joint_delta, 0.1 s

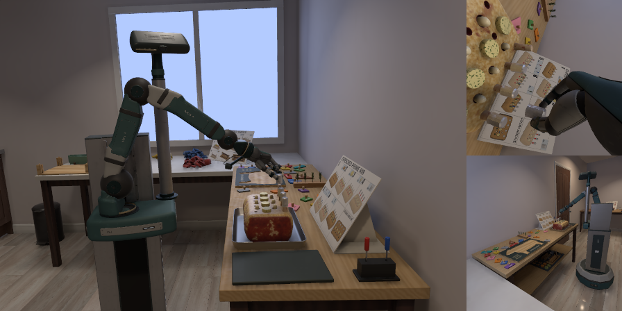R joints -86 12 116 -6 -63, 124 592 242, 57 51 -64, -66 75 -1, 9, tips 15 30 125, 16 65 126, 6 44 71. Torso joints 605. Base. Camera 1293 188 559, -96 19 -19, 20 98 -3

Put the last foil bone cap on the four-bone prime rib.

R453533480486505491t500503499i500498499m500500500 B500500500
